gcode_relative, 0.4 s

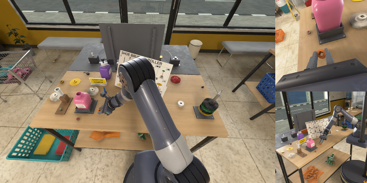R 418 433 45, 0 74 -67, 100 0 0, 26. Base. Head 2 50. Camera 18 158 733, 65 3 -76, 4 -100 0

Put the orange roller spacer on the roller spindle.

G91 G1 X23.7 Y-79.6 Z48.4 A1.8 B-0.4 C-5.8 S17.5
